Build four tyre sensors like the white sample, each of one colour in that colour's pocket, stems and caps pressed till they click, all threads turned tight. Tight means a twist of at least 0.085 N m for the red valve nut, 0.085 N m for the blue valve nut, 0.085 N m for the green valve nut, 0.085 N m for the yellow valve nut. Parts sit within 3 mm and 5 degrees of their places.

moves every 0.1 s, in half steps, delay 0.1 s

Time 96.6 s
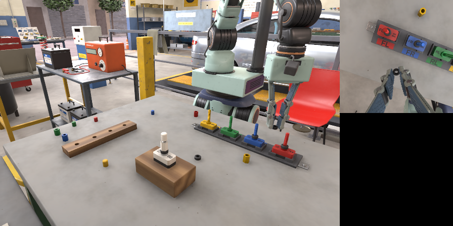C524 R571563388500600500401500515015e562439455

R418444505500542500500
R415450504501542502500
R418460502501544502500
R424472503501544502500
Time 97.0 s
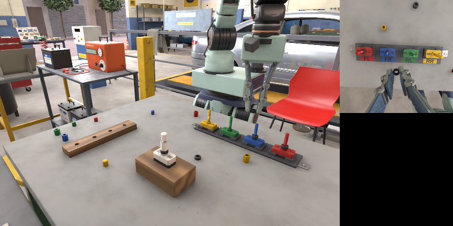C524 R554551389500600500411500546015e556434463

R438492505500538500500
R458514502500526500500
R476526501501516502500
R490528500
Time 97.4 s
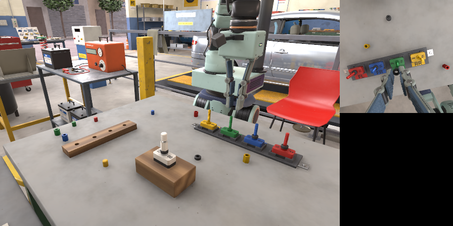C524 R542551390501600500425500567015e554434464

R497518500
R500508500
hold
hold
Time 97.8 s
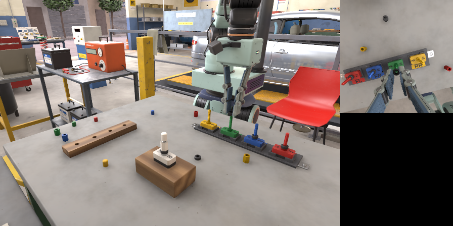C524 R541554390500600501426500568015e553435461

hold
R502502499
R502506499
R502512499
R501518502
R501526502
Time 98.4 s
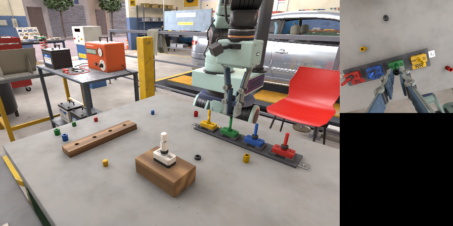C524 R541555390500600501426500567015e553435460

R500532500497500500500
R500536500
R500534500
R499524498
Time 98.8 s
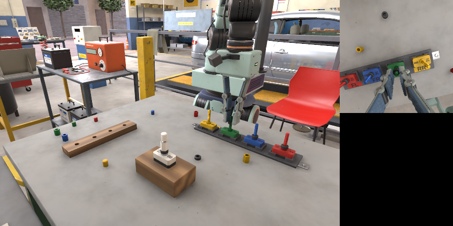C524 R541562390500600500426500567015e553437457

R498514501
R500506500
hold
hold
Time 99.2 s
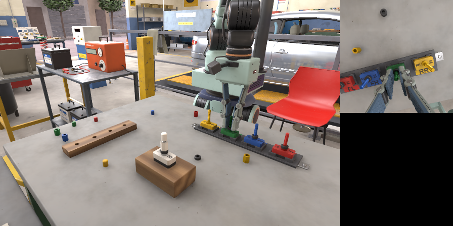C524 R541566390500600499426500567015e553438455

hold
R500500500500500500521
hold
hold
hold
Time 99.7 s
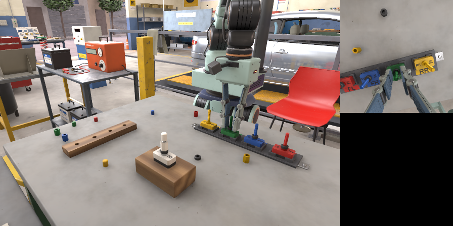C524 R541566390500600500426500567021e553438455

hold
hold
R500490500
R498474501
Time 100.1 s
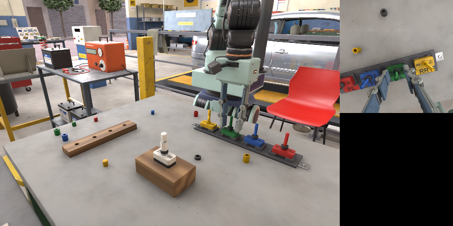C524 R541566390500600500426500567037e553438455

R497452500
R495432496
R479436479e503494510
R452460451
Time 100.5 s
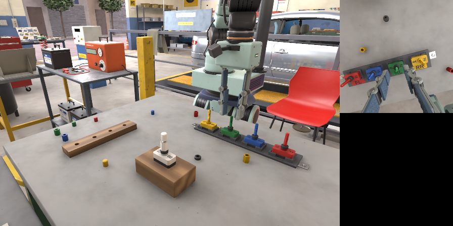C524 R541556390500600499426501567037e553435461

R434492430
R425512424
R425526429
R431536432
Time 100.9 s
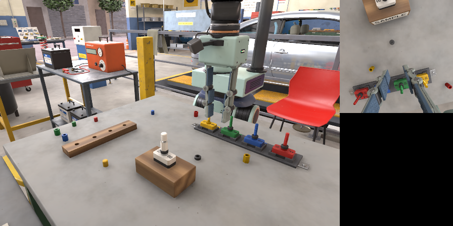C524 R526552375500600500426500567037e550441451

R444548442
R464560462
R481564482
R494560492
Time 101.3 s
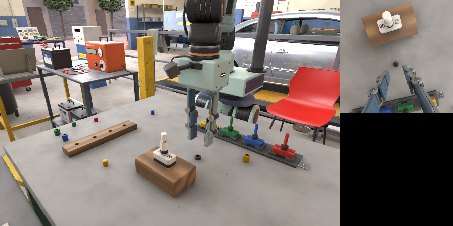C524 R516561365500600501426500567037e543452438

R499546498
R501534502
R500520500
R500508500
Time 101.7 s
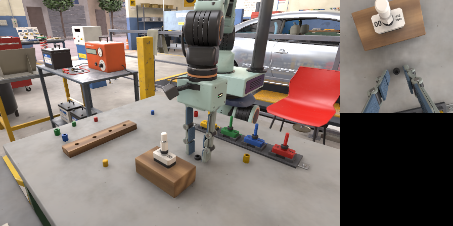C524 R515572364500600500426500567037e542457434

hold
hold
R500500500500500500463
hold
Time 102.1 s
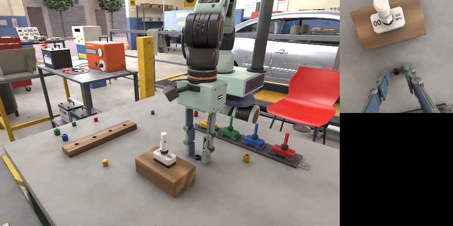C524 R515573364500600500426500567036e542457434

hold
hold
hold
hold
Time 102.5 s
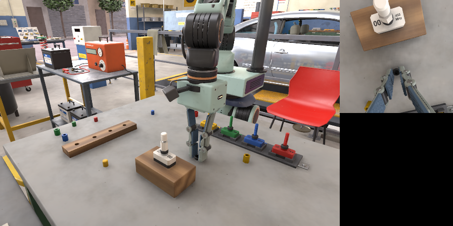C524 R515573364500600500426500567016e542457434

R500496500
R500480500
R502462506
R508446524
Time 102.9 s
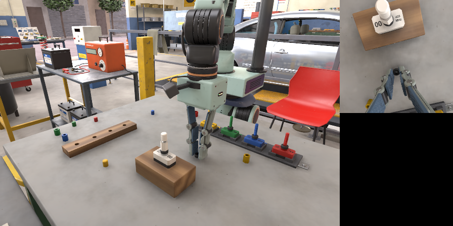C524 R515570364500600500426500567016e542456434

R516436548
R523434570
R529440584
R531450590
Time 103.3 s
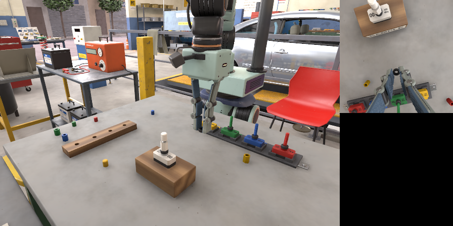C524 R518558373500600499426501567016e545445446

R530456593
R528468587
R527480578
R521504560
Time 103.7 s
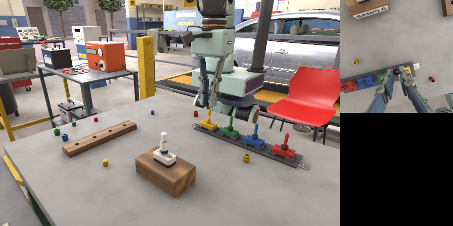C524 R525548395500600498426501567016e549433465

R512524539
R506532518503500500500
R502526506
R501514502
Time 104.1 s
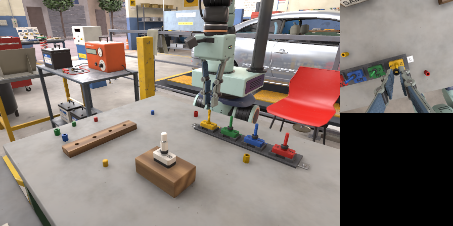C524 R528553402500600500426500567016e550431470

hold
R500500500
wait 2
R499502498
R499506498
R500514500
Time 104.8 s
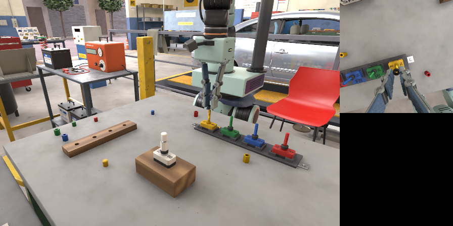C524 R528554402500600500426500567016e550432469

R500520500
R500526500
R500532500
R500534500
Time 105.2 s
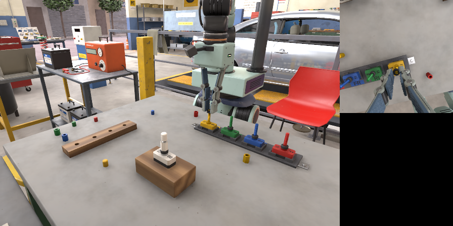C524 R528558402500600500426500567016e549433466

R500532500
R500524500
R500514500
R500506500
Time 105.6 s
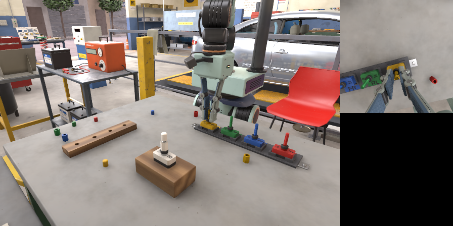C524 R528565402500600500426500567016e549435462

hold
hold
R500502500500500500518
hold
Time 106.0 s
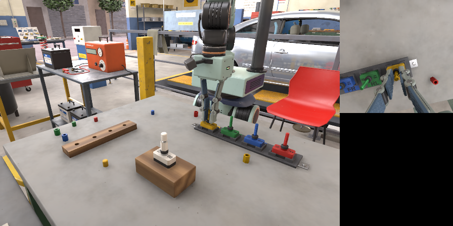C524 R528566402500600500426500567016e549435462

hold
hold
hold
hold
R500490500
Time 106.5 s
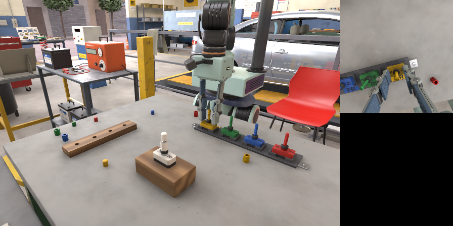C524 R528566402500600500426500567034e549435462

R500472500
R500450500500502500500
R497430500
R477424500500504500500
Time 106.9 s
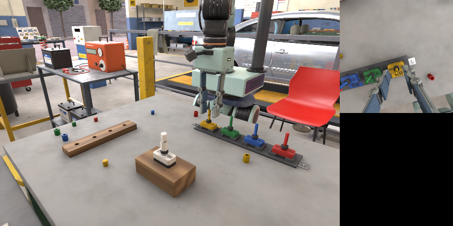C524 R528560402500600500427500568034e549433466

R445434497500506500500
R416454496500506500500
R400476494500504500500
R394494493500504503500
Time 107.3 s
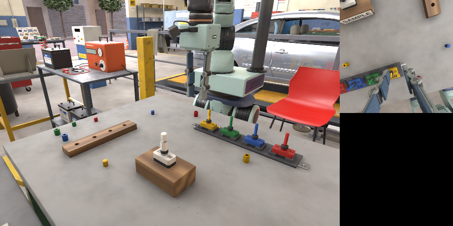C524 R517546402500600499429500570034e547431471

R394504493500506503500
R394508493498506501500e467522460
R394510496498504501500
R394512496500504503500
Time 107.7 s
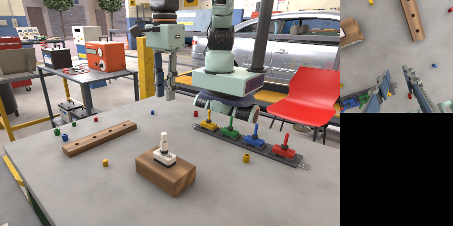C524 R491546400499600499432500573034e540435464

R395512494500506503500
R395510494498506501500
R395510494497504502500
R395510494498504504500
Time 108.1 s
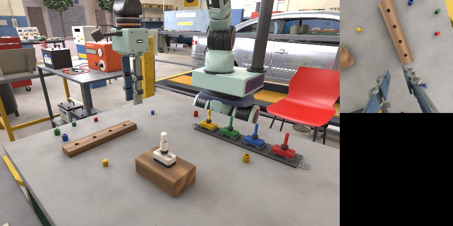C524 R468548399499600499435500576034e529442455

R394512493500506503500
R395512494498506501500
R394512496497506502500
R397512493
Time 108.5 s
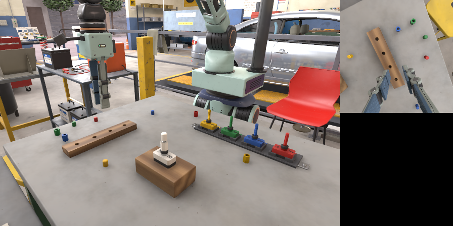C524 R445551398498600499438500578034e515453449

R397516493500504503500
R398524495500506503500
R400532494498506504500
R417544493497506502500
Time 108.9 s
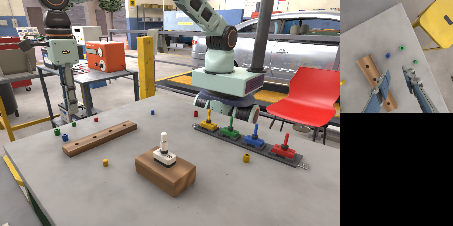C524 R422555396497600499441499581034e499471446

R435556494497506502500
R459558496
R482554496
R495544496
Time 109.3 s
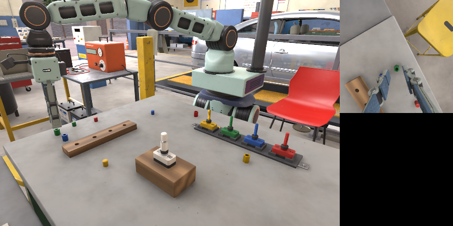C524 R410566396496600498443500582034e486493446

R499532498
R500520500
hold
hold
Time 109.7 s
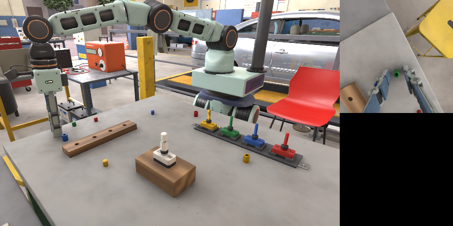C524 R410573396496600497443500582034e486495446

hold
R500502500500502500466
hold
R500500500
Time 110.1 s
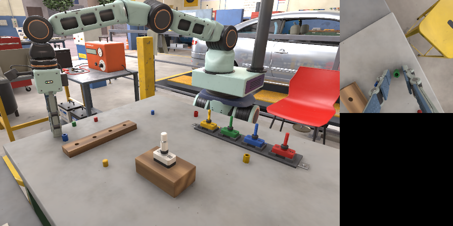C524 R410573395496600497444500583028e486495446

hold
hold
hold
R500490500
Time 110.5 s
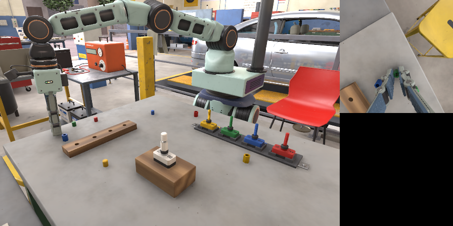C524 R410573395496600497444500583013e486495446

R500472500
R513452500500484500500
R534440499500458500500
R560436497500438500500
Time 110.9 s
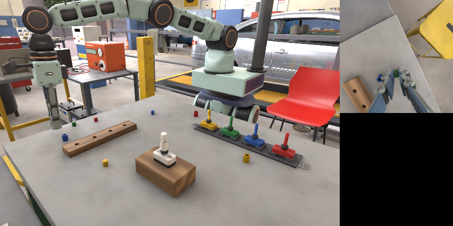C524 R412566395496600497437500577013e487491446

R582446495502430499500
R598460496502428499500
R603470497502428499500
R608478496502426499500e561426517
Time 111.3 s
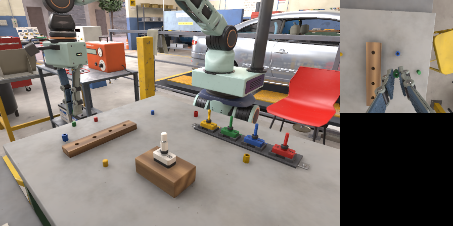C524 R430555395498600495406499535013e499468448

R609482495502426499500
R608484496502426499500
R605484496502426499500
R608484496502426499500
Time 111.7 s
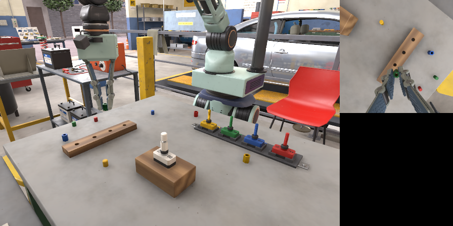C524 R454551394500600495402499479013e512452453

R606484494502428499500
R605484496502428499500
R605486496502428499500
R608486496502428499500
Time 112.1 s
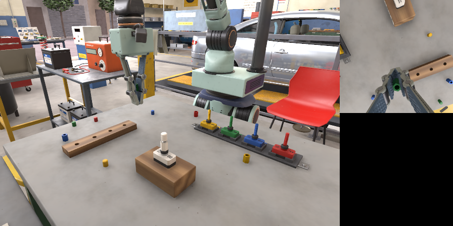C524 R477548393502600497428499430008e521443460

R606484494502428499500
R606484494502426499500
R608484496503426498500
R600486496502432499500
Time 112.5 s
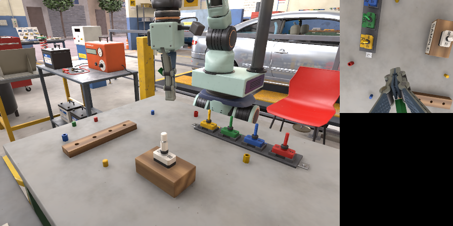C524 R501544392503600499477500403000e529437465

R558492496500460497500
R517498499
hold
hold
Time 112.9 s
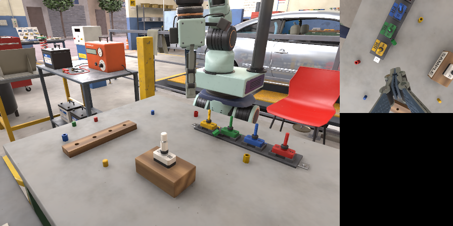C524 R511543391504600501502501400000e533436466

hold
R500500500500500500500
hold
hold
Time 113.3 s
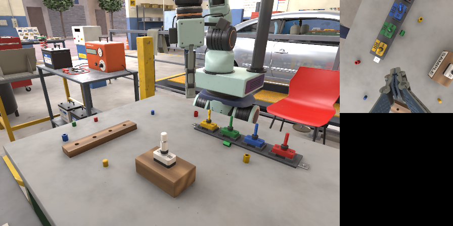C524 R511543391504600501502501400000e533436466

R517504492500514500534
R536510485500528503500
R557514476500544503500
R568518471500556503500
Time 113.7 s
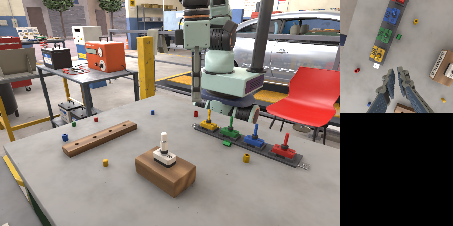C524 R515544390504600500491501400010e534436465

R573524470501562504500
R568528471502562503500
R551534478501556502500
R533536485500550503500
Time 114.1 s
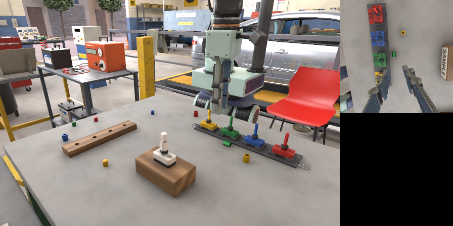C524 R532550382500600500445500417034e540437460

R518532494500542503500
R506526498500532500500
R500514500500518500500
R500504500500506500500
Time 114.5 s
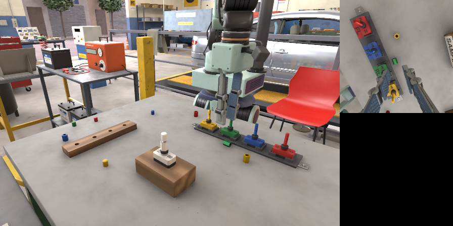C524 R535556381499600500424500436034e543439455

hold
hold
R500486500500522500500
R503474498500544500500
